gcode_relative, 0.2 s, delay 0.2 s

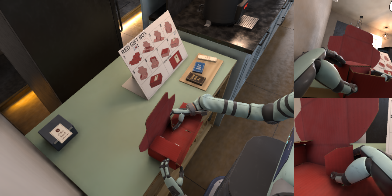R 496 -21 12, -1 86 -51, 91 22 34, 27, tips 20 23 104, 18 66 105, 4 60 105. L 376 141 56, 43 -88 -22, -80 -26 -54, 55, tips 12 -5 105, 18 -72 105, 4 -73 105. Base. Camera 237 406 853, 42 -47 -78, -80 -60 -7

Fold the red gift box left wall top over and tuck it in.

T1 G91 G1 X0.0 Y0.0 Z0.0 A0.0 B0.0 C0.0 S30.4
T2 G91 G1 X1.0 Y0.1 Z1.2 A0.1 B0.0 C0.2 S46.5
T2 M100 (thumb) -0.1 5.8 0.1
T2 M100 (index) -0.1 1.6 0.0
T2 M100 (middle) 0.1 1.1 -0.2
